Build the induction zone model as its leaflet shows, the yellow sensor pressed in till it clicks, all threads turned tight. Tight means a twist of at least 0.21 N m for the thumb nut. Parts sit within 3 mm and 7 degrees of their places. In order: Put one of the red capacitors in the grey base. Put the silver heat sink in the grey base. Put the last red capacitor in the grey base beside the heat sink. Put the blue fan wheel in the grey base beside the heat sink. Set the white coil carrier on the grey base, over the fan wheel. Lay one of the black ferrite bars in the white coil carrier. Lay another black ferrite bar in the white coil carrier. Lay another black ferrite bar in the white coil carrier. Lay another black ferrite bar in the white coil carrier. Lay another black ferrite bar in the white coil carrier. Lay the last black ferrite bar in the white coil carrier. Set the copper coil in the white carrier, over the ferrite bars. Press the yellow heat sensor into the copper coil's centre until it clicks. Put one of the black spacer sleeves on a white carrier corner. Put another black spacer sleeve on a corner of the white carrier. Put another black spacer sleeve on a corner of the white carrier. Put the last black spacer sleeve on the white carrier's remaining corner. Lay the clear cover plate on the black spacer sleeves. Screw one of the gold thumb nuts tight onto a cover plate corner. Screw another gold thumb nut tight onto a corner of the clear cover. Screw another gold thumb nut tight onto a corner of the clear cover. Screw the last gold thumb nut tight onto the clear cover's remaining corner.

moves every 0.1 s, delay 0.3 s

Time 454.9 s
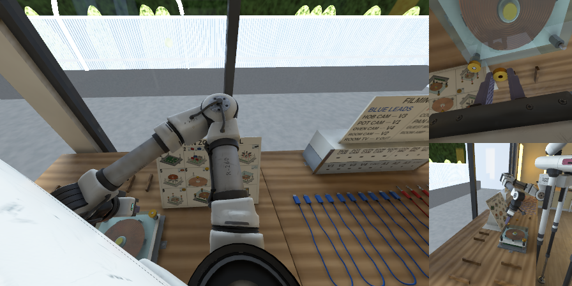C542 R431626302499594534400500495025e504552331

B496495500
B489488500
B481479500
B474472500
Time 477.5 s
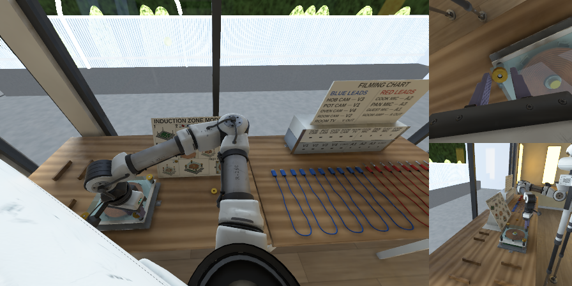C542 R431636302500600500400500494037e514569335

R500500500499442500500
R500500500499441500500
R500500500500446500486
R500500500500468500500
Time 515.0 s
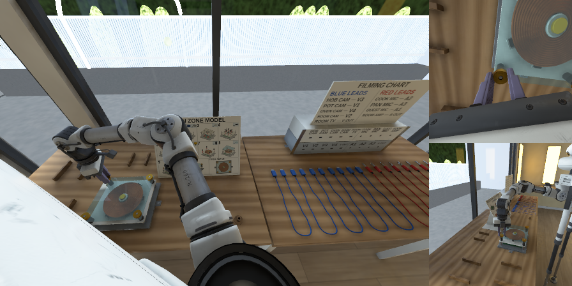C542 R384637338500600500541500409025e472564326

hold
R500500500500500500500
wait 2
R499500500500484500500
R499500501500461500500
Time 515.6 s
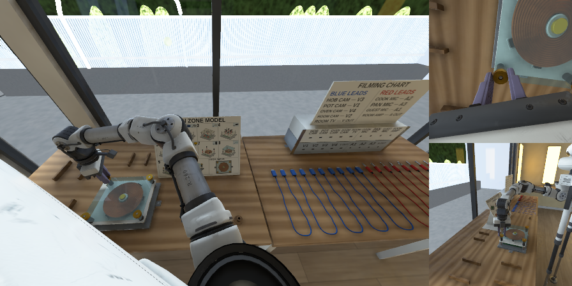C542 R384637338500600500542500409037e472564326

R499500500500446500500
R500501500500442500500
R500501500500441500500
R500500500500441500500
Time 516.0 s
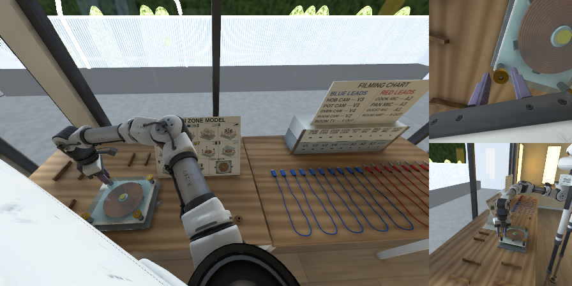C542 R384636338500600500572500430037e472565326

R500499500500441500500
R500500500500441500500
R500501500500441500500
R500500500499441500500
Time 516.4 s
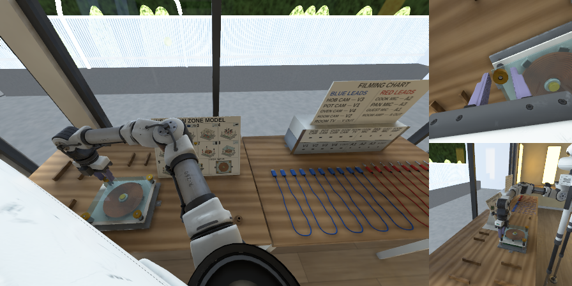C542 R383637338500600500599500510037e472568327

R500500500499441500500
R500500501500441500500
R500500500500441500500
R500500500500441500500
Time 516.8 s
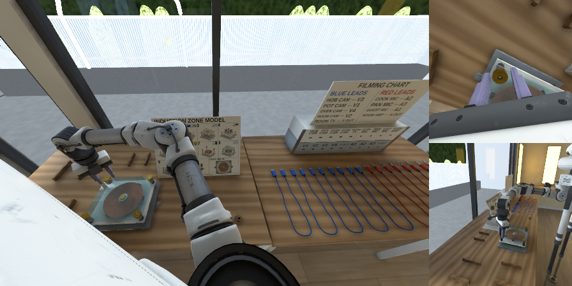C542 R383637338500600500556500583037e472570327

R500500500500441500500
R500500500499441500500
R500500500499441500500
R500500500500441500500
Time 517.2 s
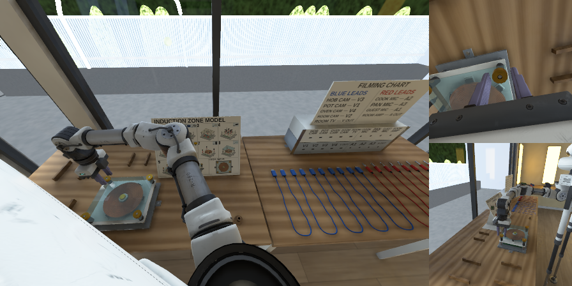C542 R384637339500600501472500596037e473572328

R500500500500441500500
R500500500500441500500
R500500500500442500500
R500500500500442500500
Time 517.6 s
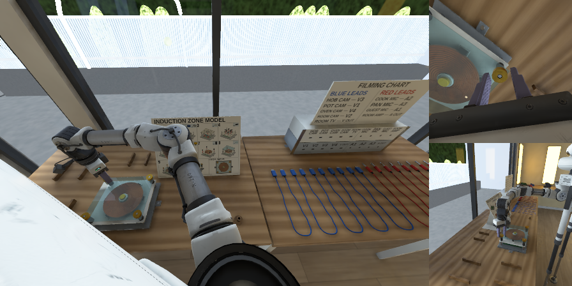C542 R384637338500600500409500540037e473573328

R499500500499441500500
R499500500499441500485
R500500500500456500500
R501500500500480500500
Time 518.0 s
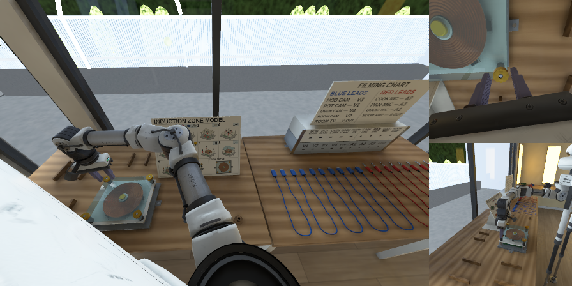C542 R384637339500600500410500457037e473575328

R501500500500495499500
hold
R501500500501515500500
R501500501501538500493
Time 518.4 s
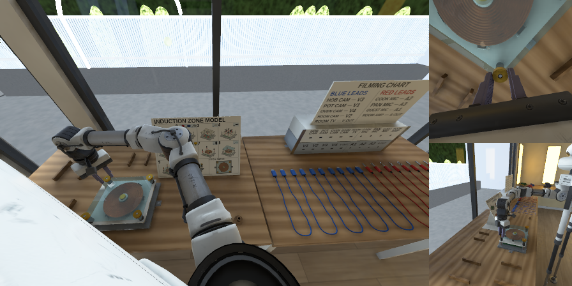C542 R383637338500600500443499418027e473575328

R501500500500553499504
R501500500500557499500
R501500500500557500500
R500500500500557500500
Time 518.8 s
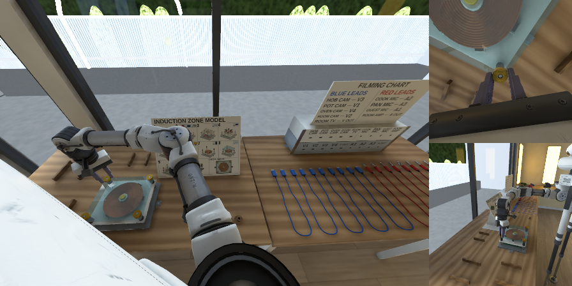C542 R383637338500600500418500443027e473574328

R500500500500557500500
R500500500500557500500
R500500500500557500500
R499500500500557500500
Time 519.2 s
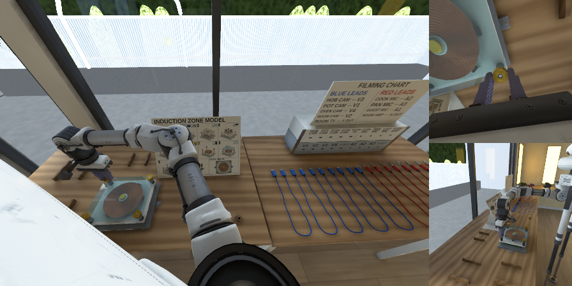C542 R383637339500600500403500523027e473573328

R499500500500557499500
R499500501500557500500
R499500501501557500500
R499500501501558500500
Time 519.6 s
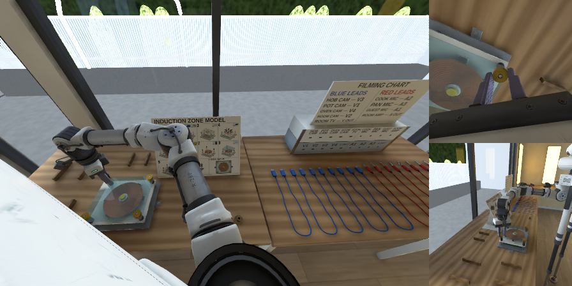C542 R384637338500600500453500588027e472572328

R499500502501558500500
R499500502501557500500
R499500502501548500500
R499500502501535500500
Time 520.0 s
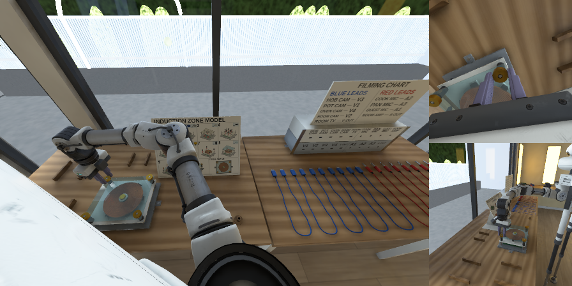C542 R384637338500600499535500594027e472570328

R499500503501526500500
R499500503501523500500
R499500503501523500500
R499500503501523500500
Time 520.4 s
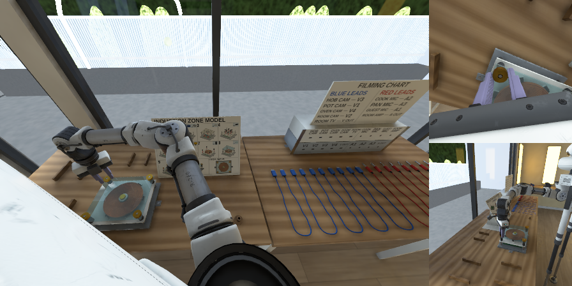C542 R384637338500600499586500551027e472569327

R500500503501523500500
R500500503501523500500
R500500503501522499500
R500500503501522499500
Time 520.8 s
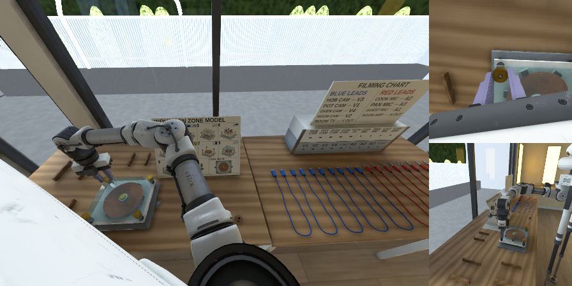C542 R383637338500600499597501524027e472568327

R500500503501523500500
R500500503501523500500
R500500503501523500500
R500500503501523499500
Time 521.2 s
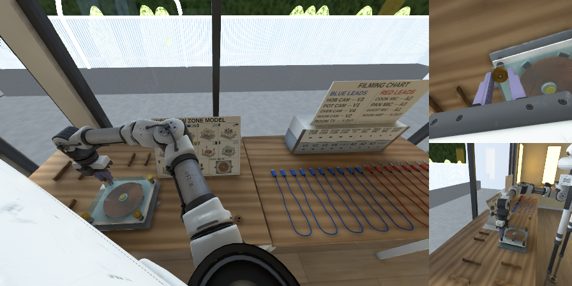C542 R383637338500600499600500491027e472567327

R500500502501520499500
R500500501501514500500
R500500501500509500500
R500500500500507500500
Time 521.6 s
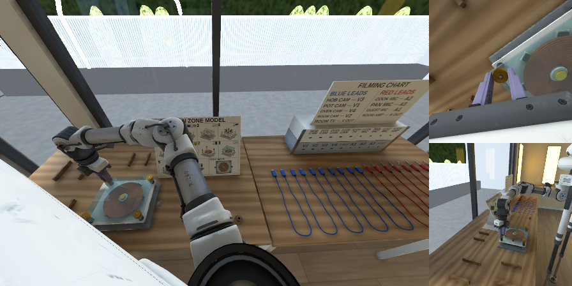C542 R383637338500600500591500459027e472566327

R499500500500508500500
R499500500500508500500
R499500500500511500500
R499500500500517501500
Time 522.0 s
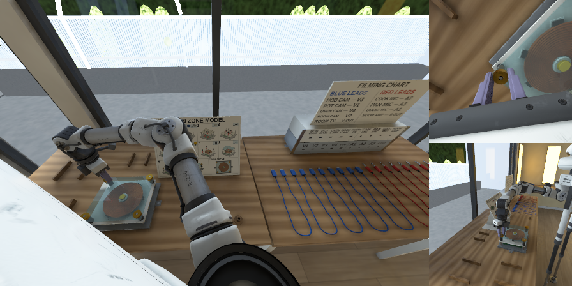C542 R384637339500600500584500445027e472566326

R499500500500521501504
R499500500501522500500
R499500500501524500500
R500500500500494500500
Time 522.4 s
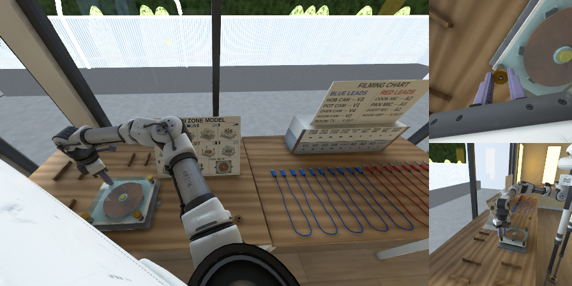C542 R384637338500600500572500431026e472565326

hold
hold
hold
hold
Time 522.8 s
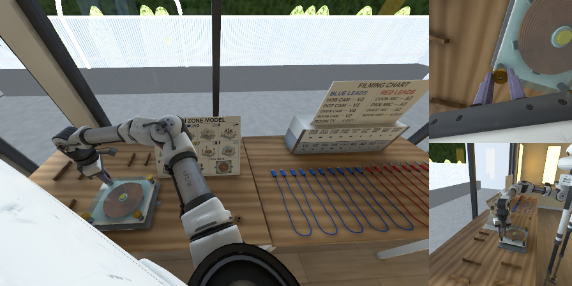C542 R384637338500600500566500425026e472565326

R500500500500507500500
R500500500500514500500
R500500500500512500500
hold
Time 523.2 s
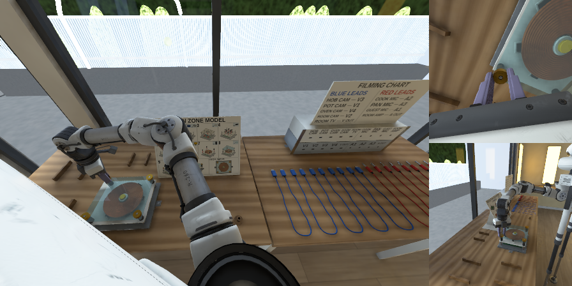C542 R384637338500600500565500424025e472565326

hold
R500500500500502500512
hold
hold
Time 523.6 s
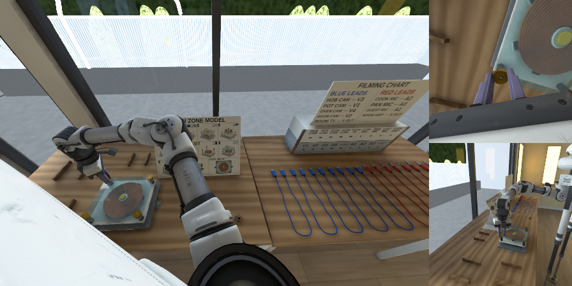C542 R384637338500600500557500418025e472564326

hold
R500499500500501500523
R500493501
R499485504
R499479515
